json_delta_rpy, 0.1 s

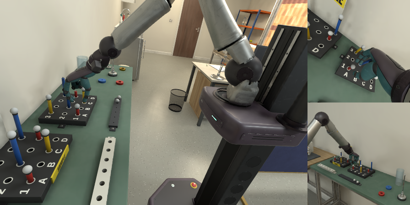R 634 -83 947, 1 0 -100, 100 -2 1, 31, tips 15 24 125, 24 69 125, 6 70 125, -10 42 61, -22 40 55. Base. Camera 455 516 1283, -17 -87 -47, -98 11 15

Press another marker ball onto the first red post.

{"arm": {"position": {"x": -15.3, "y": -15.3, "z": -2.1}, "rotation": {"roll": -0.1, "pitch": 0.1, "yaw": -1.1}, "grip": 0.31}}
